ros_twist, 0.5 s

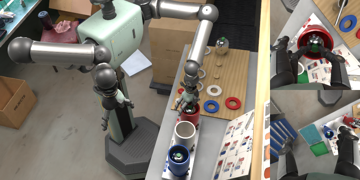R 383 -351 1367, -1 0 -100, 0 100 0, 126, tips 0 -75 145, 23 74 147, 0 74 147, -23 74 147. L 474 83 1008, -1 0 -100, 47 88 0, 14, tips 0 17 144, 23 -78 145, 0 -15 146, -23 -78 145. Base. Camera 950 -730 2300, -48 43 -76, 76 64 -12

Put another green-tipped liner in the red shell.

right_twist: {linear: {x: 0.000, y: 0.000, z: 0.000}, angular: {x: 0.00, y: 0.00, z: 0.00}}
right_gripper: {position: 0.126}
right_thumb: {thumb_x: 0.000, thumb_y: 0.000, thumb_z: 0.000}
right_index: {index_x: 0.000, index_y: 0.000, index_z: 0.000}
right_middle: {middle_x: 0.000, middle_y: 0.000, middle_z: 0.000}
right_ring: {ring_x: 0.000, ring_y: 0.000, ring_z: 0.000}
left_twist: {linear: {x: 0.000, y: 0.000, z: -0.022}, angular: {x: 0.00, y: 0.00, z: 0.00}}
left_gripper: {position: 0.000}
left_thumb: {thumb_x: 0.000, thumb_y: 0.000, thumb_z: 0.000}
left_index: {index_x: 0.000, index_y: 0.000, index_z: 0.000}
left_middle: {middle_x: 0.000, middle_y: 0.000, middle_z: 0.000}
left_ring: {ring_x: 0.000, ring_y: 0.000, ring_z: 0.000}
cmd_vel: {linear: {x: 0.000, y: 0.000}, angular: {z: 0.000}}
